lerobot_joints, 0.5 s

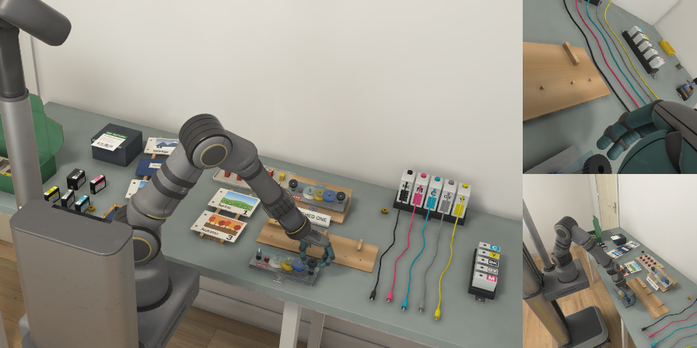R joints 64 26 21 121 86 -22 -71, 354 -332 55, 0 0 -100, 35 -94 0, 30, tips 13 18 104, 20 60 106, 5 61 105. Torso joints 535. Base. Camera -894 -551 1166, 79 24 -56, 33 -94 7
{"j1.pos": 63.8, "j2.pos": 25.8, "j3.pos": 21.3, "j4.pos": 121.4, "j5.pos": 85.5, "j6.pos": -22.2, "j7.pos": -70.5, "grip.pos": 37, "thumb_x.pos": 12.8, "thumb_y.pos": 18.2, "thumb_z.pos": 104.3, "index_x.pos": 20.3, "index_y.pos": 60.2, "index_z.pos": 105.6, "middle_x.pos": 5.0, "middle_y.pos": 60.8, "middle_z.pos": 105.3, "t1.pos": 534.7, "forward.pos": 0.0, "left.pos": 0.0, "turn_left.pos": 0.0}

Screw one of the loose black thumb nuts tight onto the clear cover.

{"j1.pos": 89.0, "j2.pos": 35.8, "j3.pos": 32.4, "j4.pos": 109.6, "j5.pos": 35.3, "j6.pos": 24.6, "j7.pos": -92.0, "grip.pos": 37, "thumb_x.pos": 13.2, "thumb_y.pos": 18.3, "thumb_z.pos": 104.2, "index_x.pos": 20.3, "index_y.pos": 60.2, "index_z.pos": 105.6, "middle_x.pos": 5.0, "middle_y.pos": 61.0, "middle_z.pos": 105.3, "t1.pos": 534.9, "forward.pos": -0.1, "left.pos": 0.1, "turn_left.pos": 0.0}
